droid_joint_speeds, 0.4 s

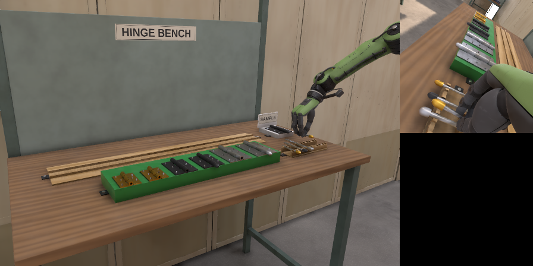R joints -44 121 84 35 94, 500 -423 73, -3 7 -100, 78 62 2, 1, tips 15 38 124, 24 54 126, 6 55 125, -10 42 56. Torso joints 651. Base. Camera 611 828 431, 23 -93 -29, -97 -24 2

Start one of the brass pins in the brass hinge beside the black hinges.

[0.09, 0.09, 0.26, -0.58, 0.46, 1.00, 0.000, 0.000, 0.000, 0.000, 0.000, 0.000, 0.000, 0.000, 0.000, 0.000, 0.000, 0.000, 0.000, 0.000, 0.000, 0.000]
